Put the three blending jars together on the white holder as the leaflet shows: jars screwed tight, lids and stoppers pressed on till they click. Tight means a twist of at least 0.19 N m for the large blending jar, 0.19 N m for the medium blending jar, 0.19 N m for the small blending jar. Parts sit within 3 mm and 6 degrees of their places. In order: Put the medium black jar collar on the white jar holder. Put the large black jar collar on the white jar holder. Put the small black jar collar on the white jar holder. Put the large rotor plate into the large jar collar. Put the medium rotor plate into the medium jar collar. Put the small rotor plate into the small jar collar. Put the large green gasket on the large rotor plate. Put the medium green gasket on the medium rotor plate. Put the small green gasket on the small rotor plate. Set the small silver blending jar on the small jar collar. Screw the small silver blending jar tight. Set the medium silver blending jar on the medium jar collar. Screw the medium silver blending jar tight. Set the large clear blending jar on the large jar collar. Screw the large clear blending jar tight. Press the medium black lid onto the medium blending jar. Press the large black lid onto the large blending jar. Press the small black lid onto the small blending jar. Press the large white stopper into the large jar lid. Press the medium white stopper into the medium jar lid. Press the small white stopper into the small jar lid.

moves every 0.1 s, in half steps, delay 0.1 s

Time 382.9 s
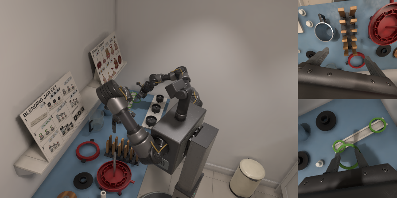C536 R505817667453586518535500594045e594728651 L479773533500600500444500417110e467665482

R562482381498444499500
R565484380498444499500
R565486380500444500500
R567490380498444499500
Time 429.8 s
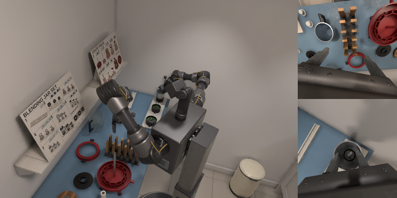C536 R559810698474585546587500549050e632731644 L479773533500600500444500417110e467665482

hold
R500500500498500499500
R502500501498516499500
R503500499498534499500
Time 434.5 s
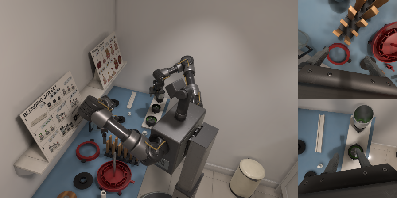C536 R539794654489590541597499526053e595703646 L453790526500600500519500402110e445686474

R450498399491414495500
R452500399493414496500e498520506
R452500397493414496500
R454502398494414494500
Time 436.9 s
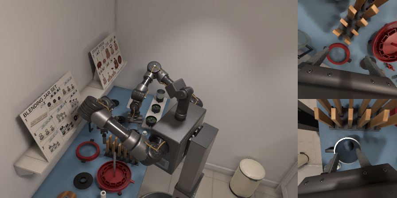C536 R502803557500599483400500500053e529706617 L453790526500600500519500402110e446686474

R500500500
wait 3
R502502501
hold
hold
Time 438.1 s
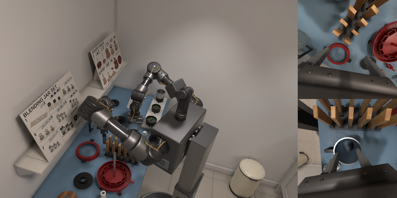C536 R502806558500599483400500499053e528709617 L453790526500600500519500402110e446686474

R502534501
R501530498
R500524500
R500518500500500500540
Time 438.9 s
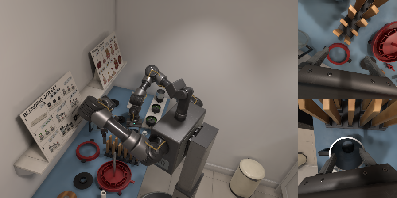C536 R502814558500598483400500499072e527714617 L453790526500600500519500402110e446686474

R500500500500500500500
hold
hold
R500498500
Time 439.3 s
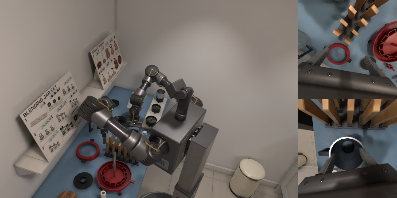C536 R502814558500599483400500500073e527714617 L453790526500600500519500402110e446686474

R500480500
R503458505500502500500
R509432519500510500500
R520422538500520500500
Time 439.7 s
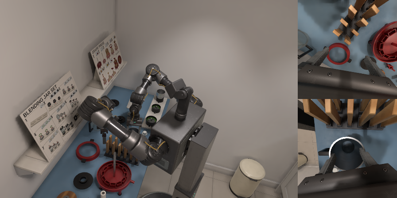C536 R502808559499599483400500502073e529709618 L453790526500600500519500402110e446686474

R532426565500534500500
R546436588500544500500e604450564
R553452605500552500500e618464570
R556464610500556500500e624476566
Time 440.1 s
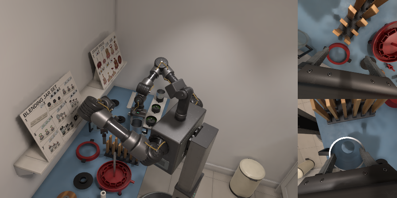C536 R509795574495598484404499528073e547700630 L453790526500600500519500402110e446686474

R557474614500558500500e631492564
R555478611500556500500e632498554
R557482614500556500500e632506545
R557484612501556498500e625508535
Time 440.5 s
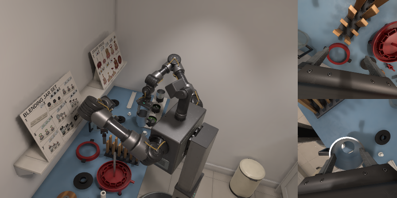C536 R519791596488598486421499562073e572699641 L453790526500600500519500402110e446686474

R557488614501556498500e621514527
R557490614500556500500e621522521
R557492614500556500500e613528514
R558492616500556500500e605526505
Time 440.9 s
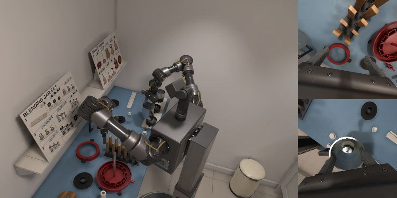C536 R530789618484598491449500586073e595704646 L453790526500600500519500402110e446686474

R558496616501556498500
R558498616501558498500
R557502614503558499500
R554508609502554501500
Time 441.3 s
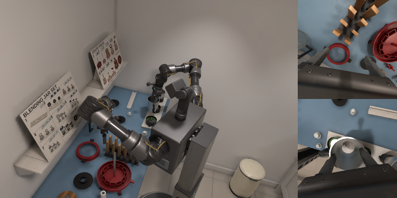C536 R541789640483598497485500599073e612710647 L453790526500600500519500402110e446686474

R547514596502548501500
R540520581500540500500e530520497
R525526554501528498500
R513528531503516499500
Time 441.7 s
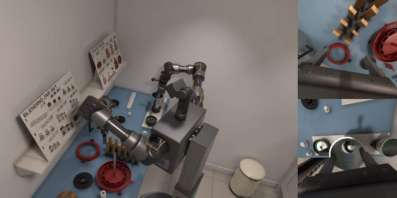C536 R548793656482598501512501599073e619714646 L453790526500600500519500402110e446686474

R506518514
R503506505502502501500
R500498500
hold
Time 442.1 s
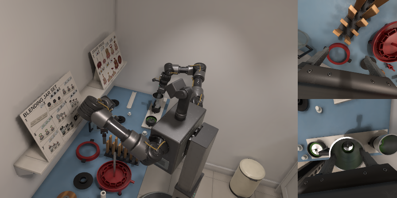C536 R549796658483598503515500599073e620716647 L453790526500600500519500402110e446686474

hold
hold
hold
R499502497500498500500
R499506497500496500500
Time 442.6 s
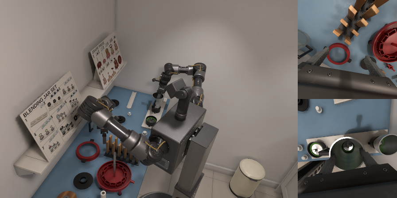C536 R549796658483598503515499599073e619716647 L453790526500600500519500402110e446686474

R499512497
R501516498
R501518498
R501516498
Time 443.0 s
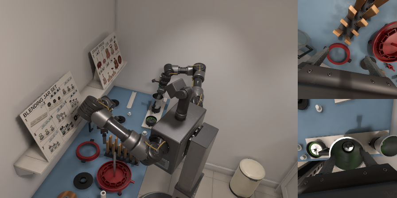C536 R549799658483598503513499599073e619717647 L453790526500600500519500402110e446686474

R500512500
R500508500e499514502
hold
hold
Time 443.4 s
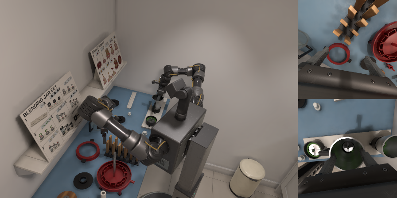C536 R549801658483599503513499599073e619719647 L453790526500600500519500402110e446686474

hold
hold
hold
R501500498500524500500
R500500500500552500500
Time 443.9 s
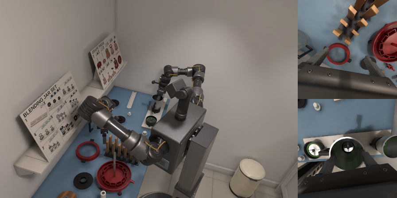C536 R549801658483598503514499599073e619719647 L453790526500600500519500402110e446686474

R500500500500584500500
R500500500500604500500
R500500500500616500500e465486506
R500500500500618500500
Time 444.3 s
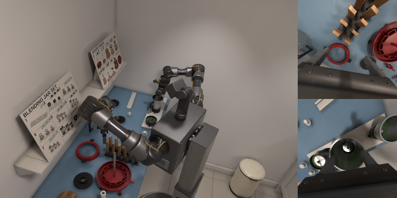C536 R549801658487598512564499576073e615718648 L453790526500600500519500402110e446686474

R500500500498618499500
R500500500500618500500e446484506
R501500498500618500500
R501500498500618500500e443472501
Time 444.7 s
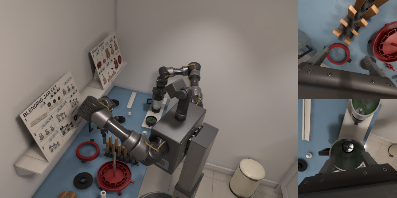C536 R549801658499598518600500509073e605715649 L453790526500600500519500402110e446686474

R500500500500618500500
R501500498500618500500e449472497
R501500498500618500500e455480496
R501500498499618502500
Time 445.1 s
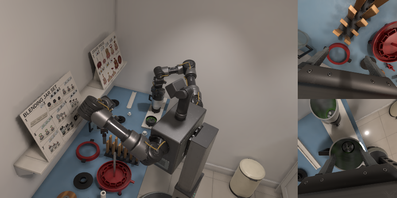C536 R549801658512598514577500436073e596711648 L453790526500600500519500402110e446686474

R500500500500620500500e475494499
R501500498500618500500e480492498
R501500498500618500500
R501500498500618500500
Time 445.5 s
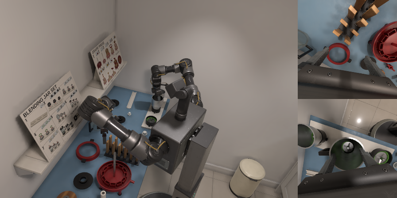C536 R549802658518598501509500400073e592710648 L453790526500600500519500402110e446686474

R501500498500618500500e511514504
R501500498500616500500
R501500498500618500500
R498498499500616500500
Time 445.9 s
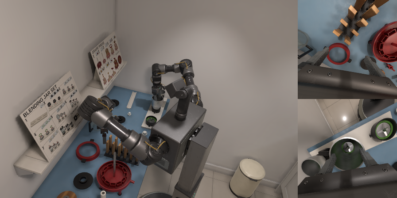C536 R549802658513598489437500423073e595713649 L453790526500600500519500402110e446686474

R500498500500604500500
R500498500500582500500e534510500
R501498498500550500500
hold
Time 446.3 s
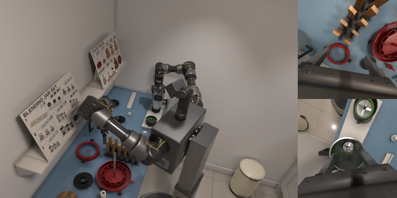C536 R549802658504598483403500476073e601716649 L453790526500600500519500402110e446686474

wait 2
R500498500500500500500
hold
R500498500500500500490
hold
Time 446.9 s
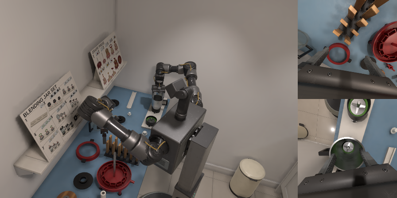C536 R549802658503598483402500481073e602716649 L453790526500600500519500402110e446686474

hold
hold
R500500500500492500500
R500500500500470500500
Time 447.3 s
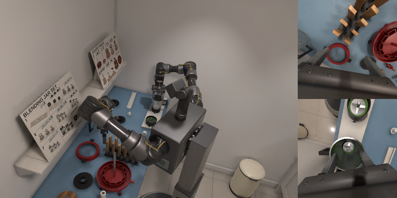C536 R549802658503598483402500480063e601716649 L453790526500600500519500402110e446686474

R501500498500440500500
R501500498500408500500
R500500500500384500500e459474496
R500498500500372500500
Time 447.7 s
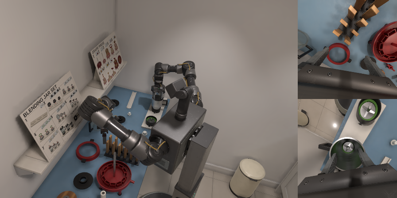C536 R549802658510598486420499440063e596714649 L453790526500600500519500402110e446686474

R500498500500372500500
R500500500500372500500
R501500503500372500500e491480495
R499500502500372500500
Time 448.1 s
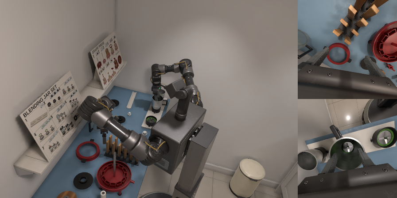C536 R549802658517598498492499400063e592710648 L453790526500600500519500402110e446686474

R500498500500372500500
R499498497500372500500e524488497
R500498500502370501500
R500500500500372500500
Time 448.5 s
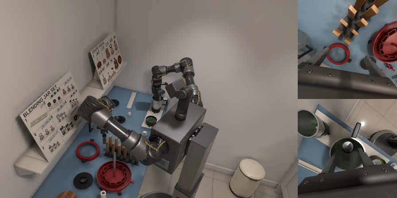C536 R549802658513598512570499428063e595707647 L453790526500600500519500402110e446686474

R500502500500374500500
R500500500500372500500
R500500500500372500500e566534502
R498498499500370500500
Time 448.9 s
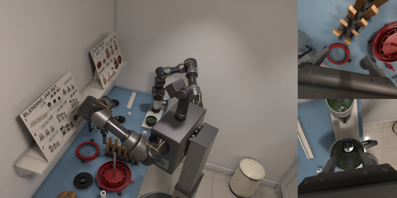C536 R549802658500598518600499503063e606710648 L453790526500600500519500402110e446686474

R500500500500370500500
R498500499499370502500e560536496
R501500498500372500500
R501500498500370500500
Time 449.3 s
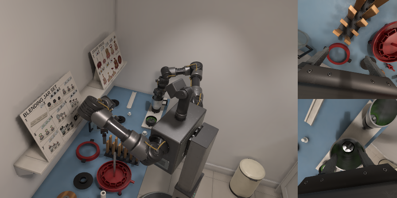C536 R549802658487598511564500577063e617717648 L453790526500600500519500402110e446686474

R500500500500370500500
R501500498500372500500
R501500498500374500500
R501500498500392500500
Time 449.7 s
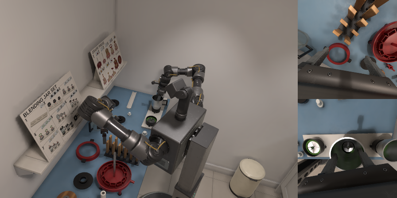C536 R549802658483599498485500599063e618719648 L453790526500600500519500402110e446686474

R500500500500414500500
R500498500500450500500
R498498499500480500540
R501500498500494500540
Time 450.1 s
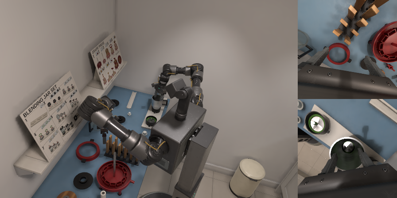C536 R549802658486598490440500580063e615718648 L453790526500600500519500402110e446686474

R501500498500496500540
R500500500500498500540
R500500500500508500538
R500500500500530500500
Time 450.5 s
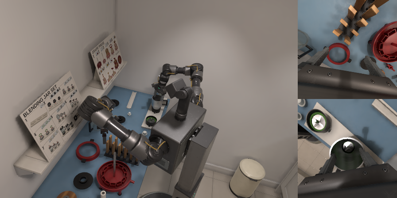C536 R549802658486598489438500579073e615718648 L453790526500600500519500402110e446686474

R500500500500558500500
R500500500500590500500
R500500500500612500500
R500500500500622500500
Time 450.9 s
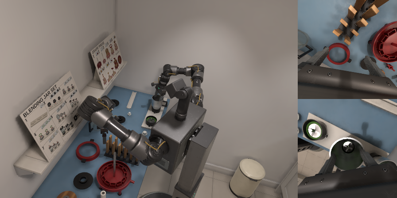C536 R549802658483598496476500597073e619720648 L453790526500600500519500402110e446686474

R500500500500624500500
R500500500500624500500e482490503
R500500500500624500500
R500500500500624500500
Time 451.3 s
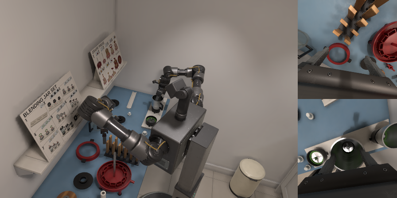C536 R549802658485598510554500584073e616719648 L453790526500600500519500402110e446686474

R500500500500624500500
R500500500500624500500e443486507
R501502498500624500500e442476505
R501502498500626500500e439468502
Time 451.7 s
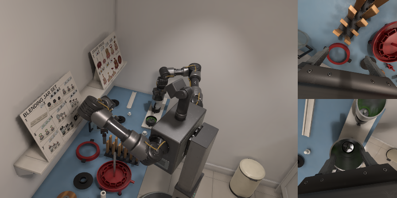C536 R549802658497598517598500518073e607717649 L453790526500600500519500402110e446686474

R501502498500622500500e442466499
R501502498500624500500e444470497
R501502498500624500500
R501502498500626500500e459486498
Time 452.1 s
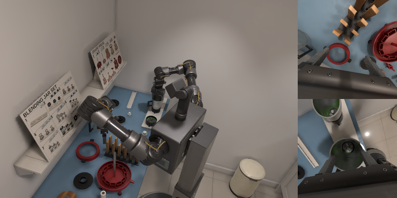C536 R549802658511598514581500441073e596712649 L453790526500600500519500402110e446686474

R499502497500624500500e467492498
R499502497500622500500
R498502499500622500500e491510501
R500502500499624502500
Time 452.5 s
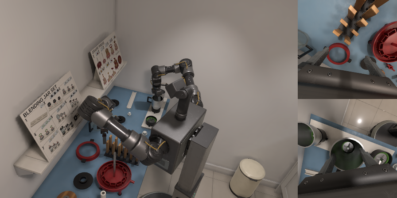C536 R549802658518598502511500401073e592711648 L453790526500600500519500402110e446686474

R500502500499620502500e508500500
R498502499500608500500
R498502499500592500500
R498502499500574500500
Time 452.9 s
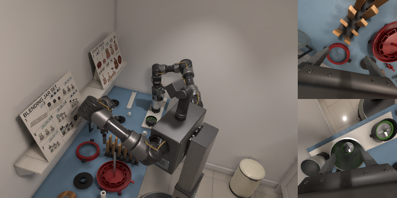C536 R549802658514598489440500420073e594712649 L453790526500600500519501402110e446686474

R500502500500558500500
R500502500500532500500
R500502500500512500500
hold
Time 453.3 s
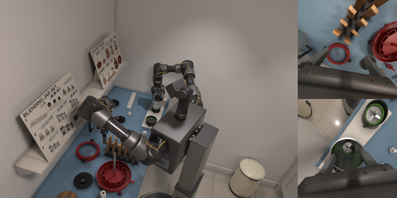C536 R549802658510598485418500443073e596714649 L453790526500600500519500402110e446686474

hold
R500500500500502500500
R500502500500514500500
R500502500500526500500e511500499
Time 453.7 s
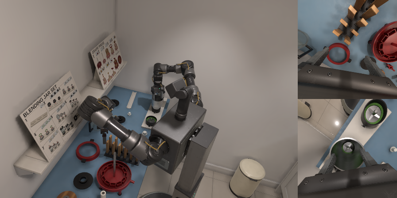C536 R549802658510598485416500446073e597714649 L453790526500600500519500402110e445686474

R500502500500530500500
R500500500500526500500
R499500502500520500500
R499500502500514500500
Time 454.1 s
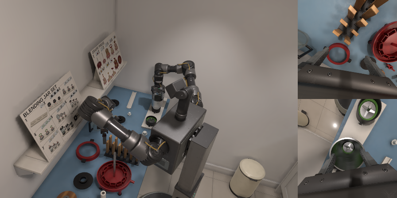C536 R549802658507598484408500460073e599715649 L453790526500600500519500402110e446686474

hold
R499500502500504500500
hold
hold
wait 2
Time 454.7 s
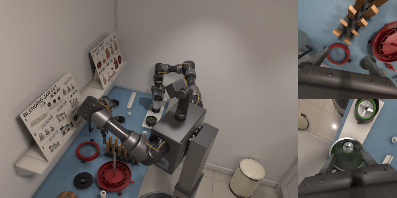C536 R549802658507598483407500462073e599715649 L453790526500600500519500402110e446686474

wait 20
R500502500502502501490
hold
hold
R500500500500502500500
R500498500
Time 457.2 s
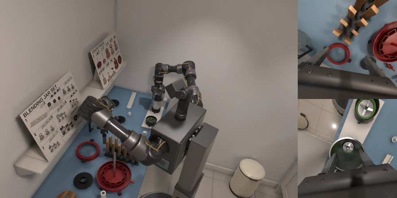C536 R549803658506599484407500463063e599715649 L453790526500600500519500402110e446686474

R500482500
R501462498
R499448491502498501500e506468494
R498448479504492501500e509458490
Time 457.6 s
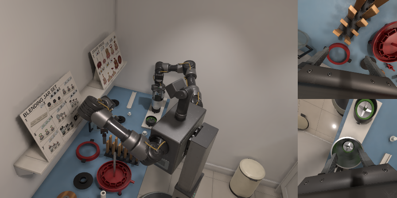C536 R549797658506599484407500463063e600712649 L453790526500600500519500402110e446686474

R491462453511480504500e516464490
R483480428517468507508e515478492
R466494408522458511500e501486496
R451502401522454515500e480486498
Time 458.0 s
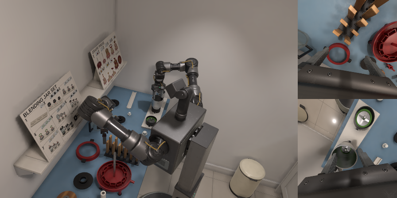C536 R546792646503600495415500447069e602707647 L453790526500600500519500402110e446686474

R434508402524450518500e454484498
R422510407523450522500e435482494
R410508411520450523500e420486494
R404506418518450524500e414492492
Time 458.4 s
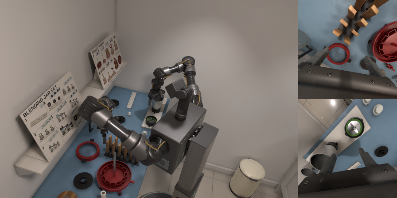C536 R533794628490599509437501423071e591704646 L453790526500600500519500402110e446686474

R394504423515450526500e409496489
R390502430513452525500
R382500434511452526500
R378500441510454528500
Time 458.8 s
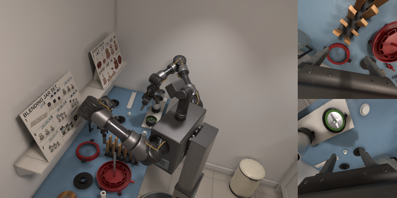C536 R513794613470595512464500407071e574703643 L453790526500600500519500402110e446686474

R370498445508454530500
R371496451506456527500e444528491
R369494457504456526500e449532490
R368494461502458528500e456538493
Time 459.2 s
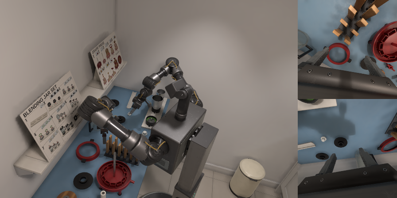C536 R489794603452588504493501400071e562709641 L453790526500600500519500402110e446686474

R362492465498458527500e458544493
R361492469498460527500
R358490477496460526500
R362492480496462526500
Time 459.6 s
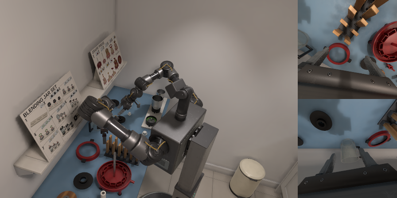C536 R463792595440579488520500402071e553717639 L453790526500600500519500402110e446686474

R360492486495464524500e439542473
R363494489493466523500e432540464
R376498495494470519500
R393506500493474517500
